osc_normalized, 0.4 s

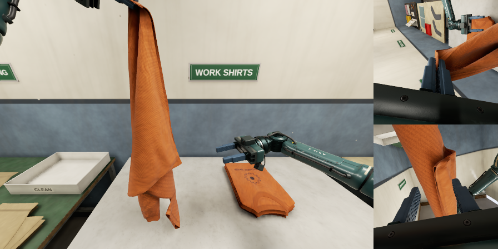R 499 -130 1200, -14 98 -17, -99 -14 0, 55. L 468 119 1617, 8 -88 -47, 30 47 -83, 3. Base. Head 0 22. Camera 122 0 1469, 93 0 -37, 0 -100 0

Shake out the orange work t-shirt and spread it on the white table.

[-0.005, 0.076, -0.005, -0.028, 0.000, 0.014, 0.01, 0.000, 0.000, 0.000, 0.000, 0.000, 0.000, 0.91, 0.000, 0.000, 0.000, 0.000, 0.000]
